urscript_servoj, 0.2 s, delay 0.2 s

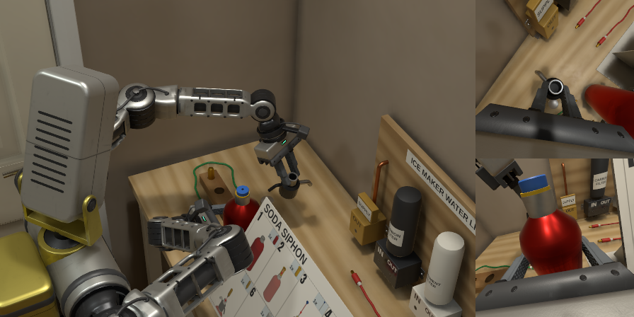R joints 88 -20 -121 85 -158 99 124, 478 128 127, 97 -6 -24, -6 -100 0, 92. L joints 100 28 -104 57 109 -67 137, 632 171 177, 24 -26 -93, -92 -36 -14, 26. Torso joints 389. Base. Camera -150 -1076 1450, 35 69 -64, 89 -46 -1
servoj([1.5280, -0.3456, -2.1064, 1.4840, -2.7596, 1.7265, 2.1633]) # right
rq_move(43) # right
servoj([1.7388, 0.4854, -1.8124, 1.0010, 1.9100, -1.1732, 2.3850]) # left
rq_move(195) # left
set_torso([0.389])
set_base([0.000, 0.000, 0.0000])

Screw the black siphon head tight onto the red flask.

servoj([1.5288, -0.3449, -2.1057, 1.4848, -2.7587, 1.7262, 2.1632]) # right
rq_move(67) # right
servoj([1.8354, 0.5839, -1.6897, 1.0160, 2.0813, -1.5922, 1.9048]) # left
rq_move(218) # left
